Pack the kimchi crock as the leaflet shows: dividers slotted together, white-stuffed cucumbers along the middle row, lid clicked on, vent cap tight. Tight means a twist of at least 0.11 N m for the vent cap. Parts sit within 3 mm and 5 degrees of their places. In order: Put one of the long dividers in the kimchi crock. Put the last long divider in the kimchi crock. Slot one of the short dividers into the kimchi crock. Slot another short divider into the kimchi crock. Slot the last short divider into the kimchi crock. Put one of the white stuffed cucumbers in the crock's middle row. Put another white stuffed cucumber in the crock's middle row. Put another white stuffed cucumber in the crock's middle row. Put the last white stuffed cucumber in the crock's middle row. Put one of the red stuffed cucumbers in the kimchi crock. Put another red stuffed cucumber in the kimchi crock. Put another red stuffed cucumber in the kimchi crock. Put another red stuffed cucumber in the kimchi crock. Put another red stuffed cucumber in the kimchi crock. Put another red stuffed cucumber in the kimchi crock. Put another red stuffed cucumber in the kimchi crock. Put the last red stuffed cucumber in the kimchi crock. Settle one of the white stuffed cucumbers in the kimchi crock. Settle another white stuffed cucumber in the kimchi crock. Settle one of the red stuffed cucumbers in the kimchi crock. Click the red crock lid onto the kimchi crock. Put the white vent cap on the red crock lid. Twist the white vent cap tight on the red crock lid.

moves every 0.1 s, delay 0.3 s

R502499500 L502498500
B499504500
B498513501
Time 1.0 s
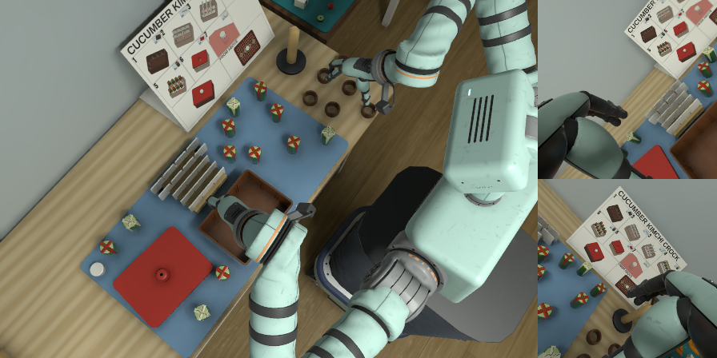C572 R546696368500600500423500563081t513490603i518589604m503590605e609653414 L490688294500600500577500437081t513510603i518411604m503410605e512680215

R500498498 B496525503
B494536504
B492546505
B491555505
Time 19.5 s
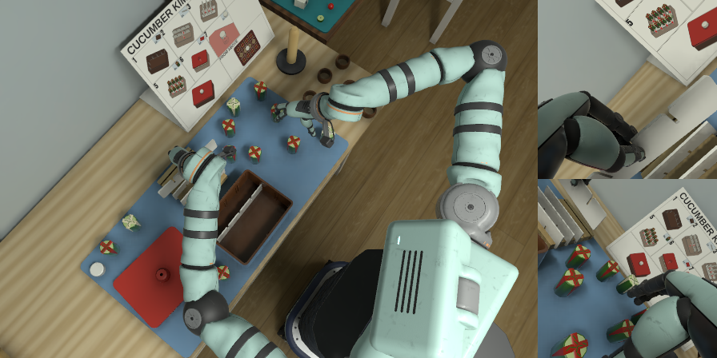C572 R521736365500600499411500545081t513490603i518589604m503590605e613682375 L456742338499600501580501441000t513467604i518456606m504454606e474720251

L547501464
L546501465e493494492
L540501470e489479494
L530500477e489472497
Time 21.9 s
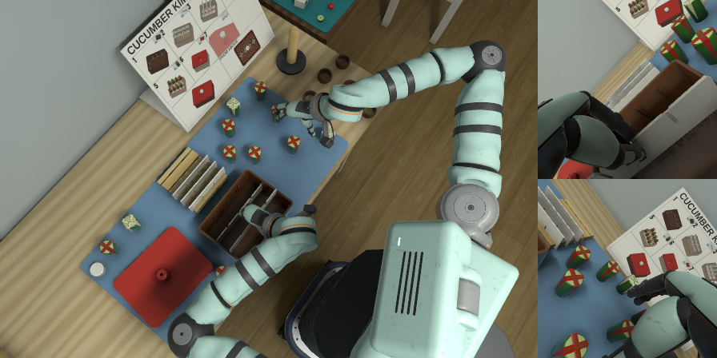C572 R521736365500600500411500545081t513490603i518589604m503590605e613682375 L496751308489599505585512449000t513467605i519456606m504455606e468718242

L501505498
L501505499
L501506499
L501503498
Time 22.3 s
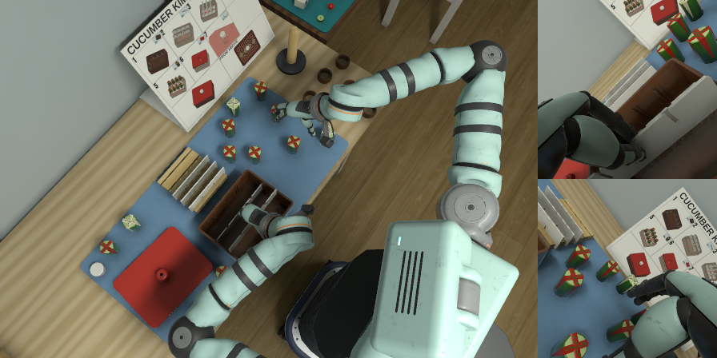C572 R521736365500600500411500545081t513490603i518589604m503590605e613682375 L495752309493600504585508448000t513467605i519456606m504455606e468720240

hold
hold
hold
L501505499
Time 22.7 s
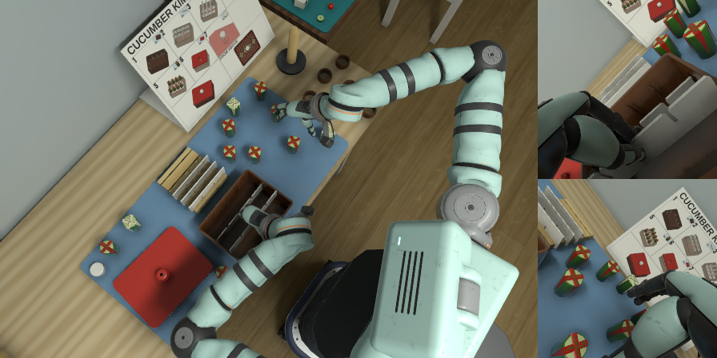C572 R521736365500600500411500545081t513490603i518589604m503590605e613682375 L496755309493600504585509448000t513467605i519456606m504455606e468723240

L501513499
L500515498500500499500
L500514498
L500512499
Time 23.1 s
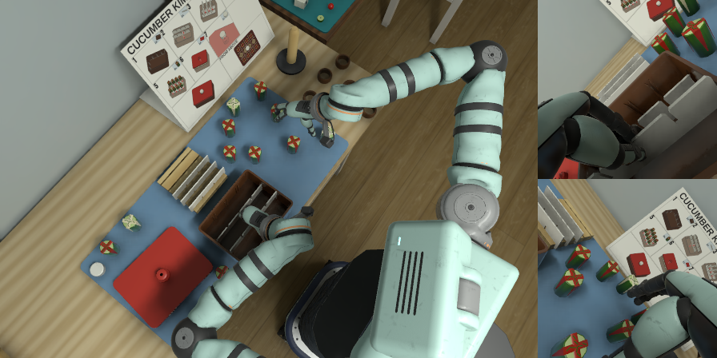C572 R521736365500600500411500545081t513490603i518589604m503590605e613682375 L496757309493600504585509448000t513467605i519456606m504455606e469724240

L501508499
L501504498
hold
hold
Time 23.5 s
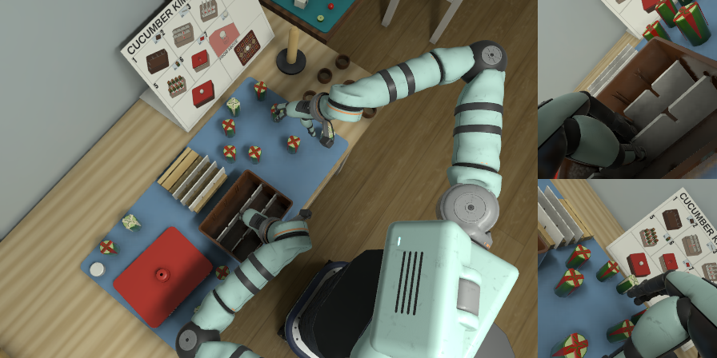C572 R521736365500600500411500545081t513490603i518589604m503590605e613682375 L495763309493600504585508448000t513467605i519456606m504455606e470729238

L500498499
hold
hold
hold
hold
